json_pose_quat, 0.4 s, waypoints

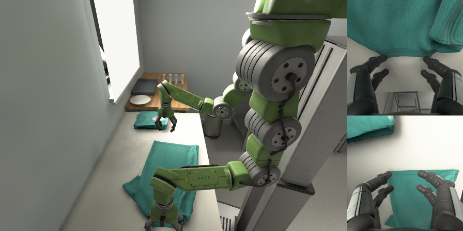R 470 -149 110, 0 0 -100, -99 -17 0, 54, tips 18 -35 147, 18 35 147, -18 35 147, -18 -35 147. L 286 335 18, -1 10 -99, -98 -22 -1, 77, tips 18 46 146, 18 -47 147, -18 -46 147, -18 46 147. Base. Camera 158 609 711, 28 -80 -53, -94 -33 1
{"right": {"position": [0.470, -0.149, 0.110], "rotation": [0.001, -0.765, 0.645, -0.002], "gripper": 0.054, "thumb": [0.018, -0.035, 0.147], "index": [0.018, 0.035, 0.147], "middle": [-0.018, 0.035, 0.147], "ring": [-0.018, -0.035, 0.147]}, "left": {"position": [0.286, 0.335, 0.018], "rotation": [0.035, -0.779, 0.625, 0.037], "gripper": 0.077, "thumb": [0.018, 0.046, 0.146], "index": [0.018, -0.047, 0.147], "middle": [-0.018, -0.046, 0.147], "ring": [-0.018, 0.046, 0.147]}, "base": [0.000, 0.000, 0.000]}

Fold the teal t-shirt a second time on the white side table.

{"right": {"position": [0.479, -0.138, 0.103], "gripper": 0.048, "thumb": [0.018, -0.031, 0.146], "index": [0.018, 0.030, 0.146], "middle": [-0.018, 0.030, 0.146], "ring": [-0.018, -0.030, 0.146]}, "left": {"position": [0.288, 0.336, 0.040], "rotation": [0.034, -0.779, 0.625, 0.040], "gripper": 0.063, "thumb": [0.019, 0.042, 0.147], "index": [0.018, -0.042, 0.147], "middle": [-0.018, -0.041, 0.147], "ring": [-0.018, 0.040, 0.147]}}
